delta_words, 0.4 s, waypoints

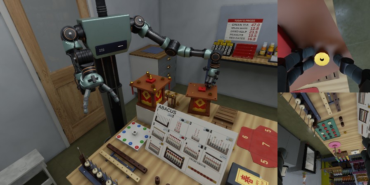R -205 397 577, 28 83 -49, 87 0 50, 126, tips 0 -75 146, 12 74 147, -12 74 147. L 506 601 1028, 0 100 0, 83 0 56, 32, tips 0 25 145, 12 -24 146, -12 -24 147. Base. Camera 795, -4 52 86, 100 8 0

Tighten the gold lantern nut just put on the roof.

R right 0 tipaway 0i500500500m500500500 L left 2 away 1 ccw 53 close 1t500499500i500500500m500499500 B500500500
